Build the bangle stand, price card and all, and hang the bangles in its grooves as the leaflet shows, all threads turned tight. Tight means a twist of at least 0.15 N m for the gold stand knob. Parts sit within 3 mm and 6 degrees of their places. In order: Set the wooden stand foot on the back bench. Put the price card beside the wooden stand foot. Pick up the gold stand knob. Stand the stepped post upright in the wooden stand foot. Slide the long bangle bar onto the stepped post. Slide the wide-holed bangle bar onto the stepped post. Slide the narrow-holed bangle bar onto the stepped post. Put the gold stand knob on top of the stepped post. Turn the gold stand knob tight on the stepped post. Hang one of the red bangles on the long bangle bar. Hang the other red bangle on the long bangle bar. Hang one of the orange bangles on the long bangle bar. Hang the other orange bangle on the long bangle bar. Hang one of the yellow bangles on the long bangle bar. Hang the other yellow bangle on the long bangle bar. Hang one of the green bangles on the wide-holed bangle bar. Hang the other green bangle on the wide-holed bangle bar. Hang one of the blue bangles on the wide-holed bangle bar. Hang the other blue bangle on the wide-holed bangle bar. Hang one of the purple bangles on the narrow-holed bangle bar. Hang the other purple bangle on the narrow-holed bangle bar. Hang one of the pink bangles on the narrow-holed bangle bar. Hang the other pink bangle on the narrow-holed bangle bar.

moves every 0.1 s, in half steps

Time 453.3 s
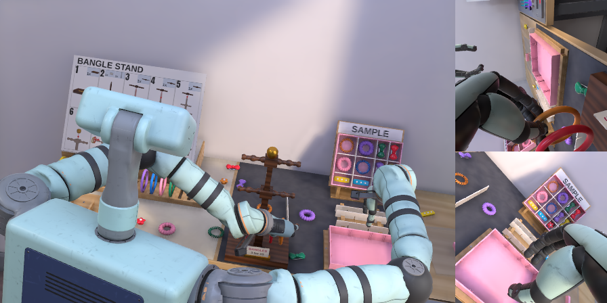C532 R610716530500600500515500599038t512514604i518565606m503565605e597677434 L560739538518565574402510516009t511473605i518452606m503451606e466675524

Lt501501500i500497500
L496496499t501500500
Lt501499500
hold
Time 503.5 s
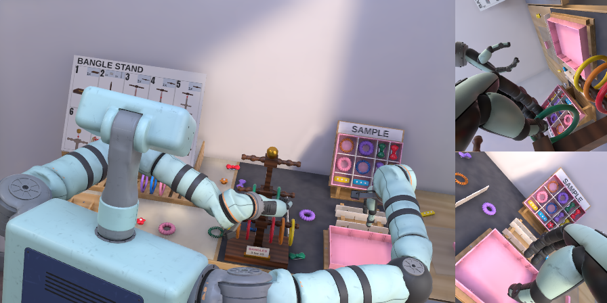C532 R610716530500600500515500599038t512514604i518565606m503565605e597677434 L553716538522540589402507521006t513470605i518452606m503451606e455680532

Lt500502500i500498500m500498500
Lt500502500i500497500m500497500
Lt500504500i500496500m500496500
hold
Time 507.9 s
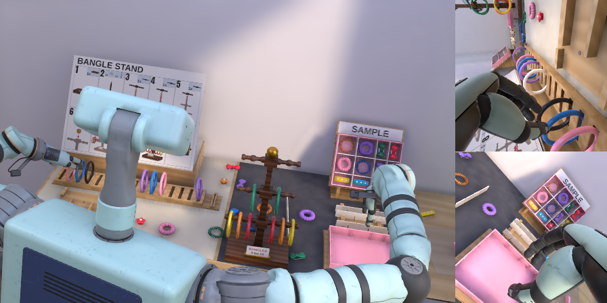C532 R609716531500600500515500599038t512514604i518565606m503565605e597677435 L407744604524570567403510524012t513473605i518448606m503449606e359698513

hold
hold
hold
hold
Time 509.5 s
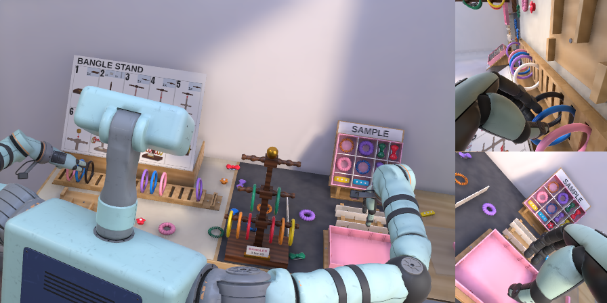C532 R609716531500600500515500599038t512514604i518565606m503565605e597677434 L410750609523570567403510524012t513473605i518448606m503449606e365702517

Lt500493500i500506500m500506500
hold
Lt500493499i500507499m500506499
Li500503499m500502499
Lt501491497i499505498m500503498
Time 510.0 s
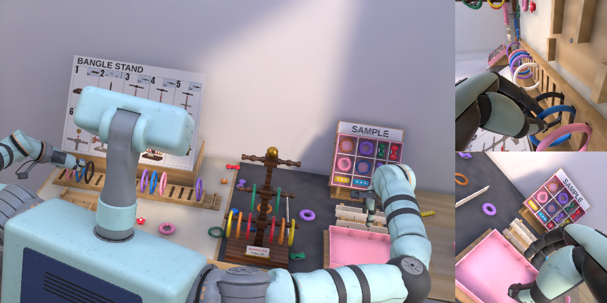C532 R609716530500600500515500599038t512514604i518565606m503565605e597677434 L410750609523570567403510524004t513470606i518453606m503453606e365702517

Lt501490496
hold
hold
L500490498i500505498
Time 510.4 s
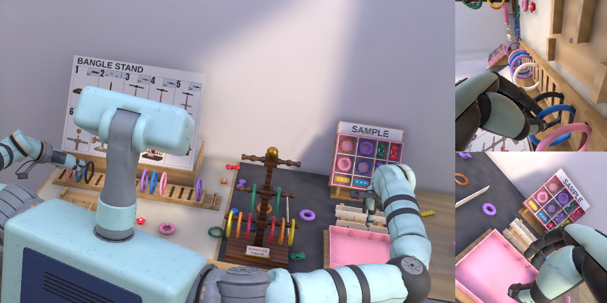C532 R609716531500600500515500599038t512514604i518565606m503565605e597677434 L410750609523570567403510524004t513469605i518453606m503453606e365702517

L499482496
L501472496
L501462494
L497456480
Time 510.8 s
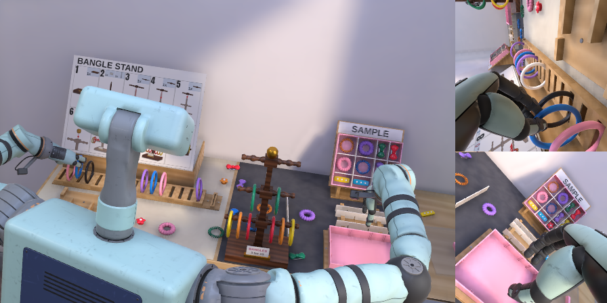C532 R609716531500600500515500599038t512514604i518565606m503565605e597677434 L410745608523570567403509523003t513468605i518452606m503453606e363699517

L492456459
L493456444
L491458438
L494470450
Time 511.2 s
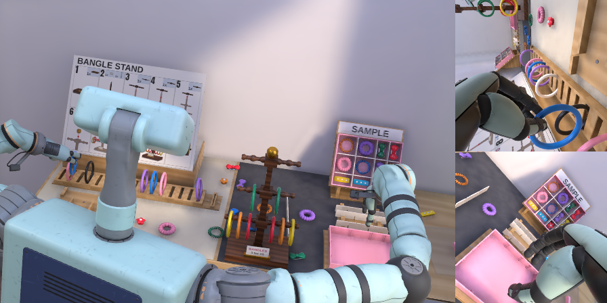C532 R609715530500600500515500599038t512514604i518565606m503565605e597677434 L408736598523570568403509523003t513468605i518452606m503453606e353690508

L498486476
hold
Lt500492498
hold
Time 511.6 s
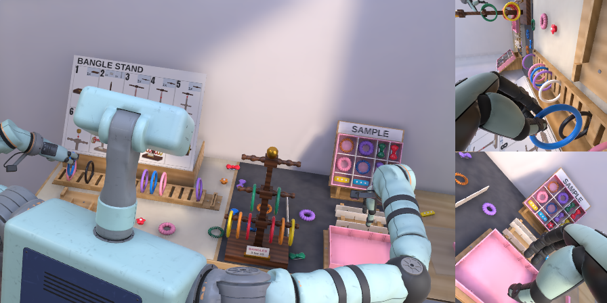C532 R609716531500600500515500599038t512514604i518565606m503565605e597677435 L408734595523570567403509523003t513468605i518452606m503453606e352688506

hold
hold
L499494494
hold
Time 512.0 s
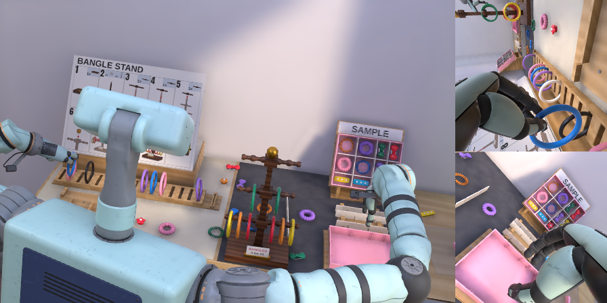C532 R609715530500600500515500599038t512514604i518565606m503565605e597677435 L408734595523570567403510524003t513469605i518452605m503453606e352687506

hold
hold
L542494477505502495500
L583490459508502490500
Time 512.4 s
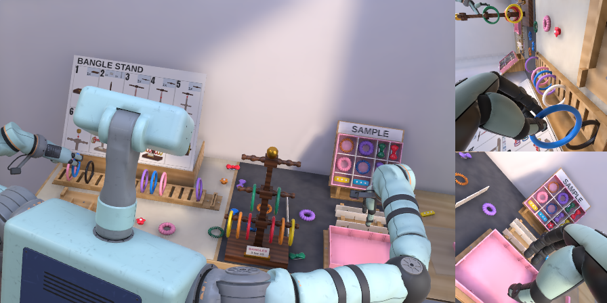C532 R609716531500600500515500599038t512514604i518565606m503565605e597677435 L414734592526568569404511524003t513469605i518452605m503453606e351688505

L598488454509502487500e499514494
L599488451509502487500e505520503
L601488451509502487500
L600488453509504487500
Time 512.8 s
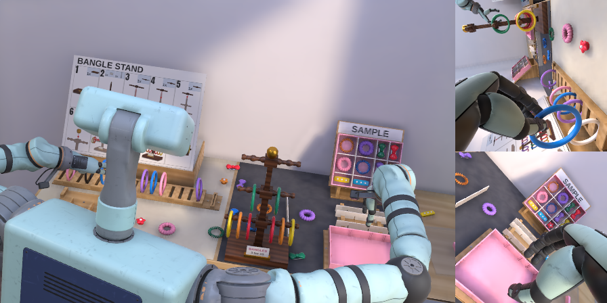C532 R609716530500600500515500599038t512514604i518565606m503565605e597677435 L436732582532561573405518526003t513469605i518452605m503453606e352690506

L600486453509504485500
L602488453509504485500
L604488452509504487500
L604484452507504488500
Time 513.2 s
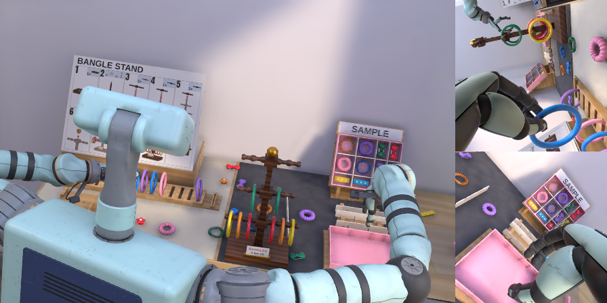C532 R609716530500600500515500599038t512514604i518565606m503565605e597677435 L459730572539552576408525530003t513469605i518452605m503453606e358686514

L599478451506502492500
L597476452504502499500
L595470452499502506500
L593466453498500509500
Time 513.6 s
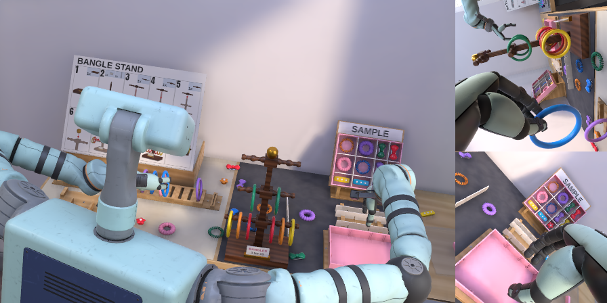C532 R609716530500600500515500599038t512514604i518565606m503565605e597677435 L480724562539551577408525531003t513468605i518452605m503453606e372679528

L593466453497500511500
L593466451497502513500e597464551
L593464451497500511500e605462544
L593464451497500511500
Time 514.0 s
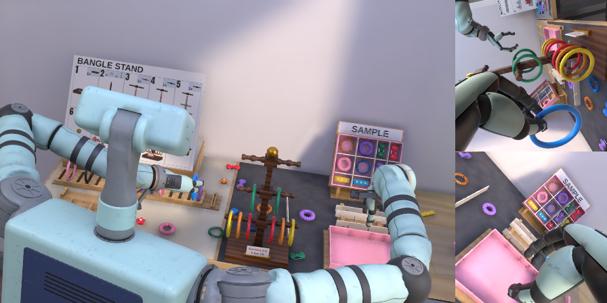C532 R610716530500600500515500599038t512514604i518565606m503565605e597677434 L501718551535556576406517531003t513468605i518452605m503453606e393672539

L593466453497500511500
L592466455496500509500
L586476465498500507500e604478505
L579486479e590490499
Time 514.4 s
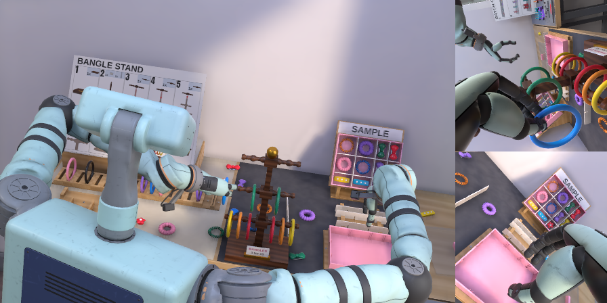C532 R610716530500600500515500599038t512514604i518565606m503565605e597677434 L521713543531559575405511530003t513468605i518452605m503453606e417666542

L567498488e573504497
L551506492
L528506495
hold
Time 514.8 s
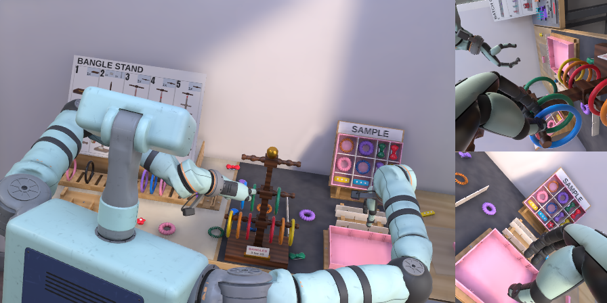C532 R610716530500600500515500599038t512514604i518565606m503565605e597677434 L531714541531559575405511530003t513468605i518452605m503453606e430667541

hold
hold
hold
L498498500
L497498503
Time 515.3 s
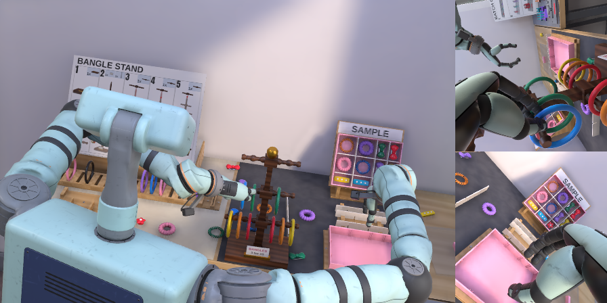C532 R610716530500600500515500599038t512514604i518565606m503565605e597677434 L531714541531559575405511530003t513468605i518452605m503453606e429667541

L497500505
hold
hold
hold
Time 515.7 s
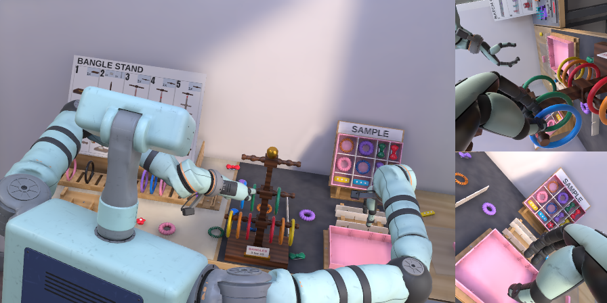C532 R610716530500600500515500599038t512514604i518565606m503565605e597677434 L531714542531559575405511530003t513468605i518452605m503453606e429667541

L495494495
L492494494500500498500
L495498495
L498502499t499494498i500504499
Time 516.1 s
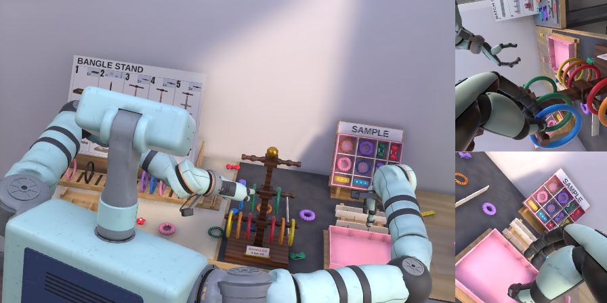C532 R610716530500600500515500599038t512514604i518565606m503565605e597677434 L530714542531559574405512530003t513469605i518452605m503453606e429668541

L498500499t500498500i500501500m500501500
Lt500501500i500499500m500499500
Lt500501500i500499500m500499500
Lt500502500i500498500m500498500
